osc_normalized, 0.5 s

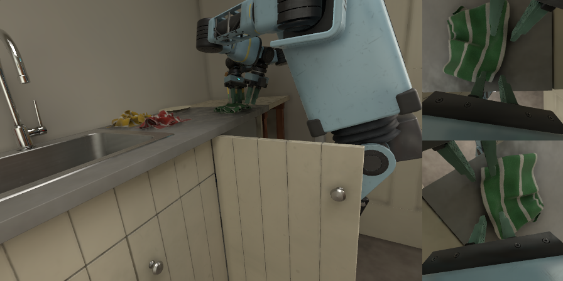R 426 -156 946, -14 30 -94, 35 91 24, 29. L 337 -122 946, 30 15 -94, -33 -91 -25, 29. Base. Camera -90 838 1064, 56 -79 -26, -83 -55 -12

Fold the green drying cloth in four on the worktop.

[0.043, -0.059, 0.161, -0.207, 0.056, 0.004, 0.48, -0.067, -0.021, 0.162, -0.212, 0.089, 0.000, 0.48, 0.000, 0.000, 0.000]
